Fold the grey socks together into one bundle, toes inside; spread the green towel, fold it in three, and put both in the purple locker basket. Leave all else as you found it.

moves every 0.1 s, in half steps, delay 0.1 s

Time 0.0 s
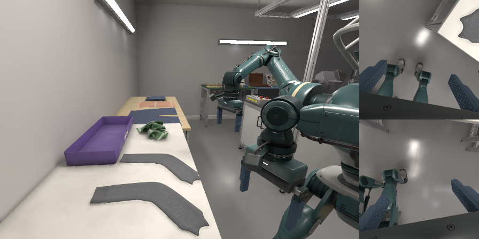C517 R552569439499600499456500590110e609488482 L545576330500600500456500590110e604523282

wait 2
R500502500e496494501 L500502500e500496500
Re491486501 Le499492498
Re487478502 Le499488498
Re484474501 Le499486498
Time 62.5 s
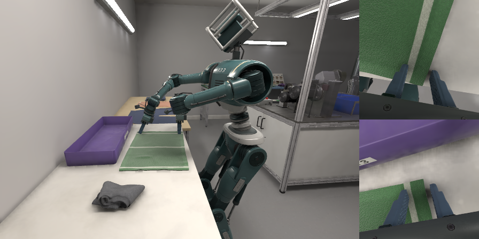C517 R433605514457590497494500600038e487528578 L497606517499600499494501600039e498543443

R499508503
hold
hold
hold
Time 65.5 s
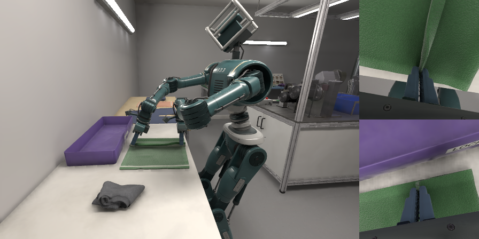C517 R436601457458591498494500600011e483532527 L500602461500600500494500600010e511539386

hold
hold
hold
R500498500 L498496501
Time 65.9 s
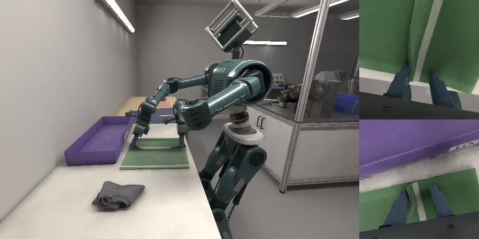C517 R436601457458591498494500600040e483532528 L500602461500600500494500600040e511539386

R499484503 L499484503
R498468501 L498468501
R497454485e498472489 L498454487
R498450465e503472469 L496450466
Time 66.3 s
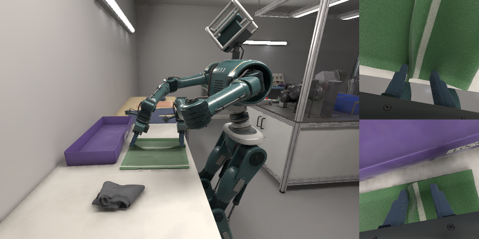C517 R436596457458591498494500600040e482528527 L500598461500600500494500600040e511536385

R495462446e514486445 L495464446
R492480435e524496428 L491480436
R494492444 L494492444
R495494460 L495494460
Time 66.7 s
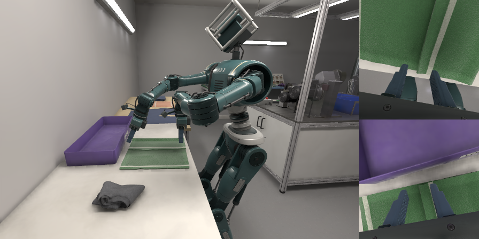C517 R435590447458591498494500600040e485527518 L499591451500600500494500600040e516532377

R498496479 L497498481
L498500494
hold
hold
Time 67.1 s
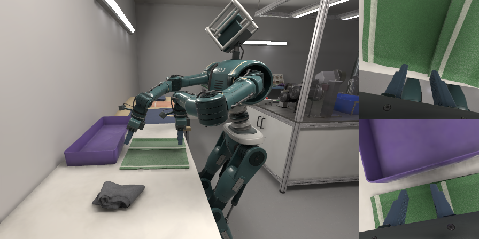C517 R435589442458591498494500600040e488527511 L498590445500600500494500600040e520531373

B500502500
B500507500
B500514501
B500521501
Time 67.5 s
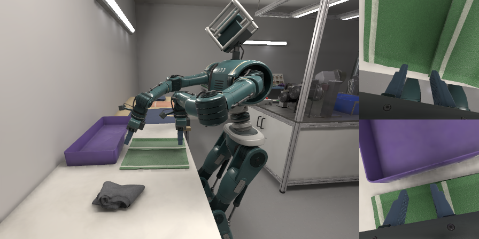C517 R435589440458591498494500600040e488527508 L498590444500600500494500600040e521531370

B499527501
B499531501
B499533501
B500533501
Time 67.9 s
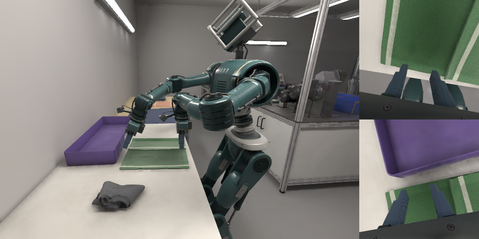C517 R437589428458591497494500600040e490527495 L500590432500600500494500600040e523531358

L500500500 B500531501
B500528501
B499524500
R500500500 B499518500
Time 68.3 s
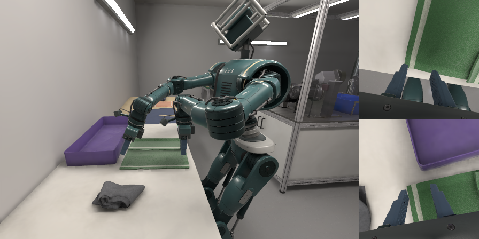C517 R438589414458591498494500600040e491527483 L502590418500600500493500600040e525531345

B500511500
hold
hold
hold
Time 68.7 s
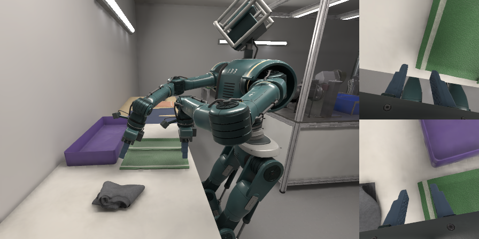C517 R439589410458591498494500600040e492527480 L502590414500600500493500600040e525531342

hold
hold
hold
hold
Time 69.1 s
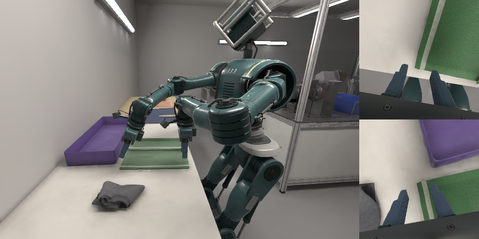C517 R439589410458591497494500600040e492527480 L502590414500600500493500600040e525531343

R501514502 L501514502
R501528504 L501528504
R501542504 L502542506
R499548506 L500548507
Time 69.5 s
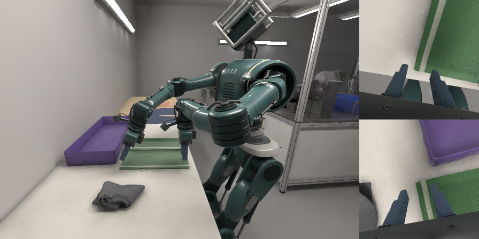C517 R439594411458591498494500600040e492530480 L503596415500600500494500600040e525534343

R502548503498498501500 L499546506
R502540503 L499540503
R501534502 L501534502
R500528500 L500528500
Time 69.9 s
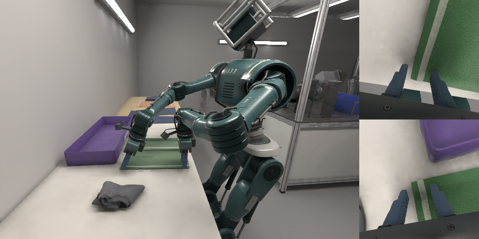C517 R439603412458591497493501600040e493535480 L503605416500600500493500600040e525538345

R500516500 L500516500
hold
hold
R500506500
R500506500502500499460 L502506499499500498460
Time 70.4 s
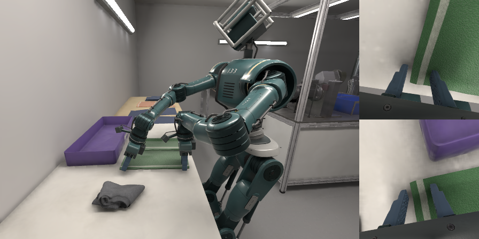C517 R439605412457590497493500600040e494536479 L503606416499600500493500600040e525539345

hold
L501506497
hold
hold
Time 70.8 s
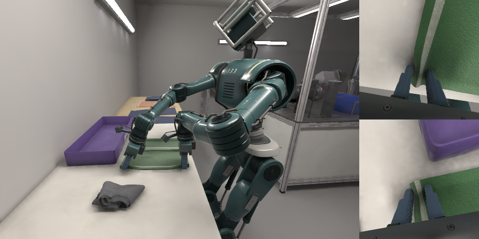C517 R439605412457590498493499600013e494536479 L503606417500600501494499600015e525539345

hold
hold
hold
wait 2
R499490506 L499490503
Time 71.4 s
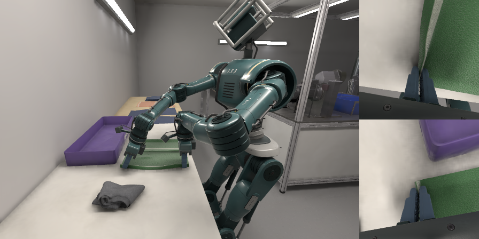C517 R439605412457590498493499600004e494536479 L503606417500600501494499600004e525539345

R499472513 L498472511
R497450524e474462544 L498450523
R499434534 L499436534e469472521
R498432550 L498432550
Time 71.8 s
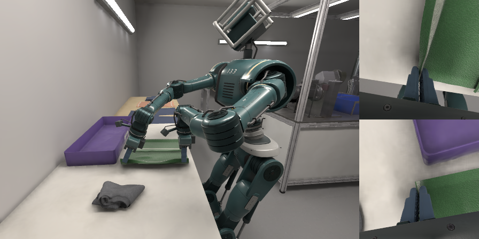C517 R439595416457590497493500600004e489529487 L502597421500600500493500600004e521536348

R495438564 L495436564
R494448577 L495448575
R494458584 L496458583
R494470588e489474594 L494470588
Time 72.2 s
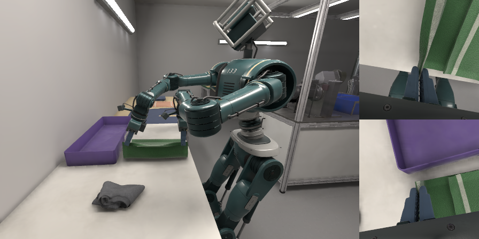C517 R438584432458591497493500600004e484522505 L501585436500600500493500600004e509532361

R494482591e495480593 L495482593e454492589
R493498594e501492587 L495498593
R494514591e507500585 L495512593
R496528583e511510577 L497528584
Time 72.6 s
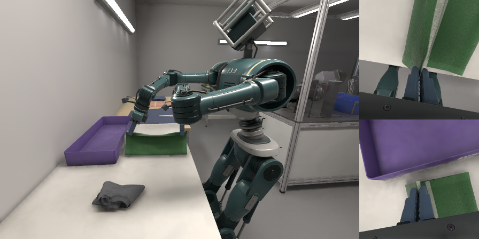C517 R437582449458591497493500600004e483520519 L501583454500600500493500600004e502531376

R495536575e512514564 L496538573
R497538560e511512548 L496540558
R498540547 L498540547
R497542536 L499540537
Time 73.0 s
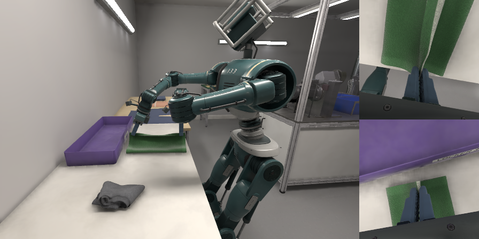C517 R436589464458591497493500600004e485522533 L500591469500600500493500600004e500535392

R499546530 L499544530
R498544526 L498542523
R498534518498500501536 L500536517500498500536
R500520510 L500520510
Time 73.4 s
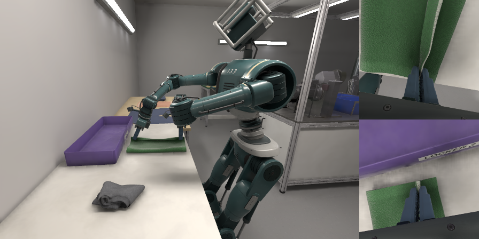C517 R435599471458591497493500600010e487527539 L500601475501600500493500600008e501541400

hold
hold
hold
L500500500
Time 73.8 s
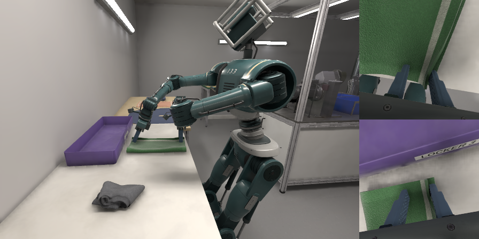C517 R435600471457590497493500600040e488528539 L499601476500600500493500600040e501542400

R500496500 L500498500
R499480498 L501482497
R501464497 L500464493500500500540
R501454504 L490450475499500503540
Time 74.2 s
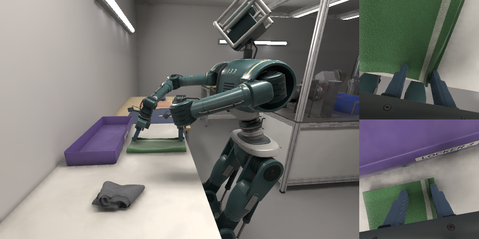C517 R435596471457590497493500600040e487526539 L500597475500600500493500600045e500540399

R502452518e506468523 L478446452501500504540
R506462530499498498500 L467456430501498504540
R506476537501496497500 L462468415499498506540e506470419
R505484543 L457474408497498507538e511468413
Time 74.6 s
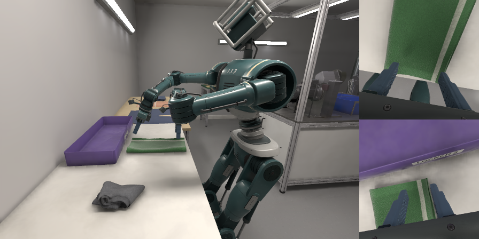C517 R436588477458591496491500600040e490521546 L493588461496600500492500600081e500534386

R507484543500498500500 L456476407499496506500
R507484543500498500500 L456476407499496506500
R505484543500496500500 L457474408497498507500
R505484543 L456474409498498508500
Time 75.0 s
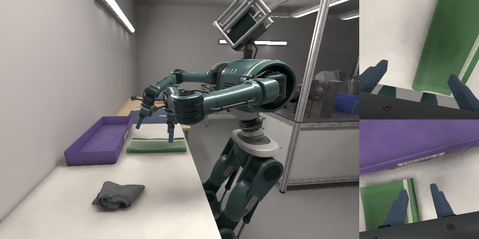C517 R437585486458591495489500599040e494519554 L484583441492600499490500599110e505529368

R507484543500498500500 L456476409500496507500
R507486539500498500500 L456480407500498507500
R505490533500498500500 L456484407498500508500
R502492521500498500500 L456494407498500508500e542486445
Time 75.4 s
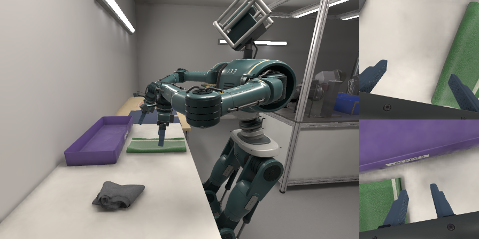C517 R439582494458591494488500599040e499518562 L474578421486599499488499599110e514526353

R500496510 L455504405498502508500
R499498503 L455510405498504511500
L456512407498506511500
L456512407498506511500
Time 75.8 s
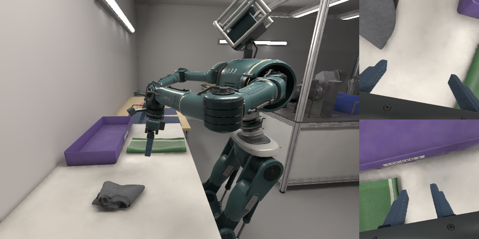C517 R439581496458591494487500599040e500518563 L466579403480598498491500600110e521525345

L455512405500504510500
L455512405500504510500
L456512407498506511500e532496476
Re499496498 L460510411498506511500
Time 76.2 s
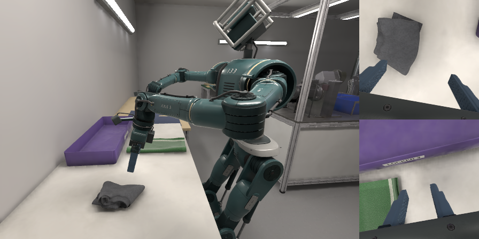C517 R439581496458591494487500599040e500518563 L455582380472596499495500600110e532525337

L465508423500504510500
L472508441500502507500
L482508459499502506500
L490502478
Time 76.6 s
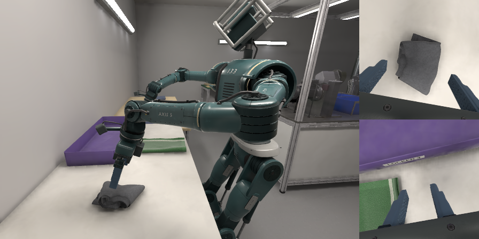C517 R439581496458591494487500599040e500517563 L449584367466594499498500600110e535525334

hold
hold
hold
hold
L501516504500496500500
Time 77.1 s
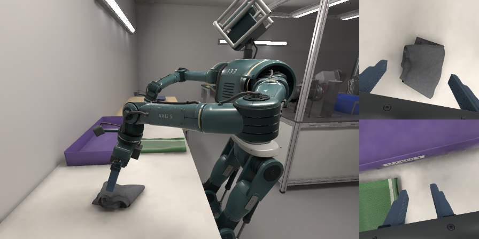C517 R439581496458591494487500599040e500517563 L449584366466594499498500600110e535525334

L501536509500494500500
L501558512500492500500
L501570512500490500500
L503570508
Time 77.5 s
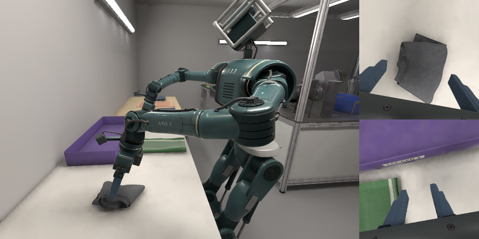C517 R439581496458591494487500599040e500517563 L449595368466594497492500600110e534530336

L502560503500498500500
L500546500
L500534500
L500520500
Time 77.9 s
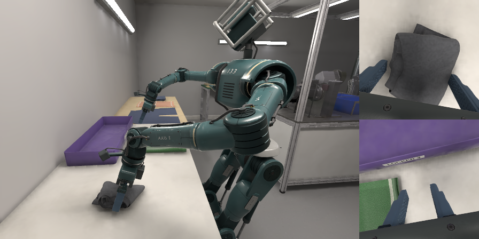C517 R439581496458591494487500599040e500517563 L449606369466594497491500600110e533534338

hold
R500502500
hold
hold
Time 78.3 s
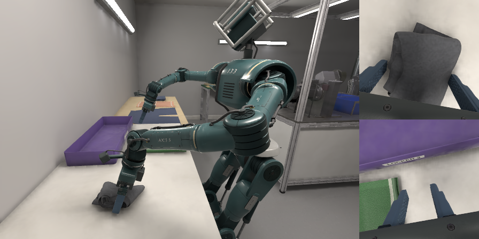C517 R439581496458591494487500599040e500517563 L449606369465594498491499600110e533535338

hold
L502506499497500499490
L502506499497500499490
L501506497499500498490
L502506496498500497490
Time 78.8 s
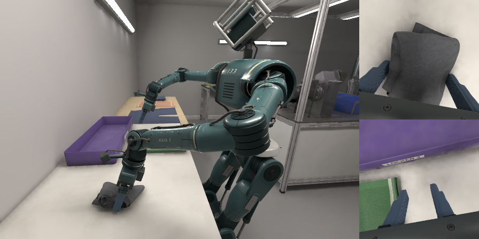C517 R439581496458591494487500599040e500517563 L449606369465594498491499600100e533535338

L502506496496500498490
L502506496497500499490
L502506496497500499490
L502506496497500499490
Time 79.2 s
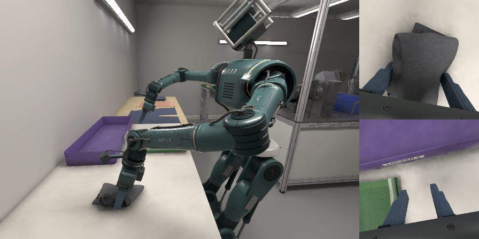C517 R439581496458591494487500599040e500517563 L449606369465594498491499600079e533535338

L502506496499500498490
L502506496499500498490
L502506496496500498490
L501506497496500498490
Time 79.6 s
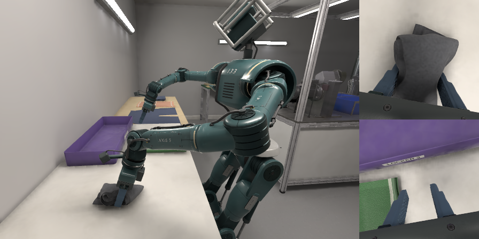C517 R439581496458591494487500599040e500517563 L449606369465594498491499600060e533535338

L501506497499500498490
L502508496499500498490
L502506496497500499490
L502506496497500499490
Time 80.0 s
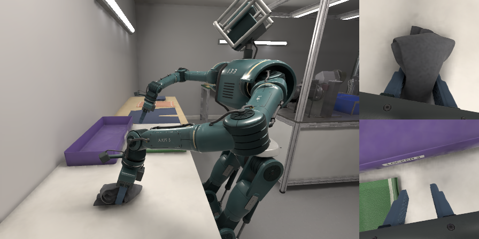C517 R439581496458591494487500599040e500517563 L449606369465594498491499600040e533535338

L502508496499500498490
L502508496499498498490
L502508496499500498490
L502508496499500498494
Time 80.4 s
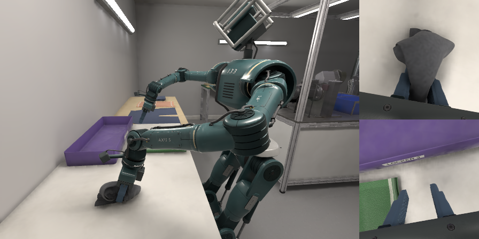C517 R439581496458591494487500599040e500517563 L449606369465594497491499600023e533535338

hold
L502508496499500498490
L502504496499500498490
L502490496499500498492
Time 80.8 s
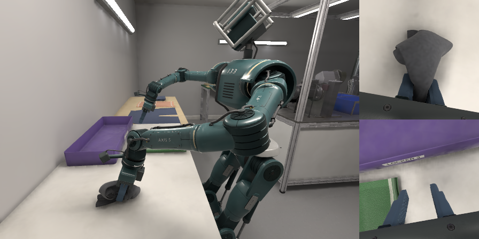C517 R439581496458591494487500599040e500517563 L449606369466594498491499600016e533535338

L502470499
L500444500e500470493
L500424500
L500410500
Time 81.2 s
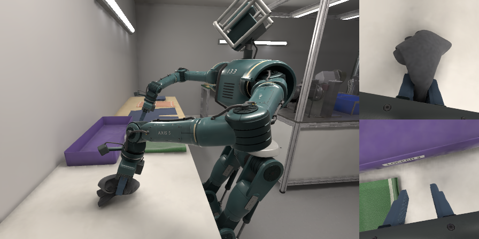C517 R439581496458591494487500599040e500517563 L449595369466594497491500600015e534530336

L500404500
L500410500
L500422500
L500440500
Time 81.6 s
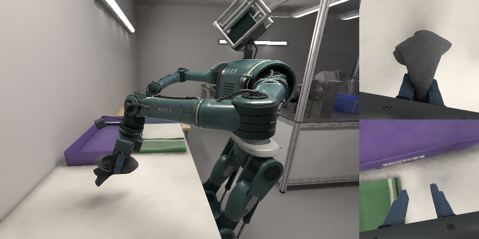C517 R439581496458591494487500599040e500517563 L449578369466594497491500600015e534525335

L498456501
L500478500
hold
hold
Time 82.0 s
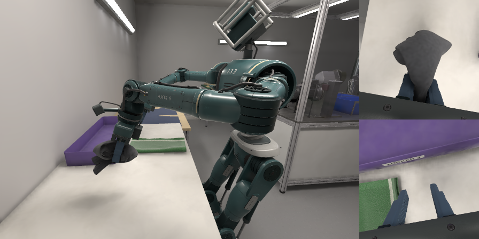C517 R439581496458591494487500599040e500517563 L449570369466594497491500600015e534522335

hold
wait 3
L488500515501498502500
L474500532503498505500
L458498552506498508500e462496526
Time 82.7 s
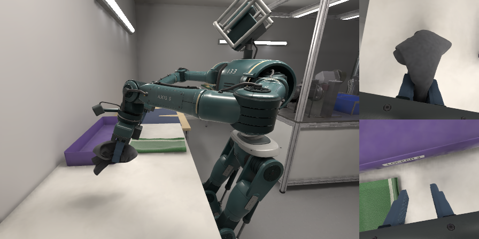C517 R439581496458591494487500599040e500517563 L448570370466594497491499600015e533522335

L448496566508498509500
L440496579509498510500
L436498584511496512500
L435496585511496512500
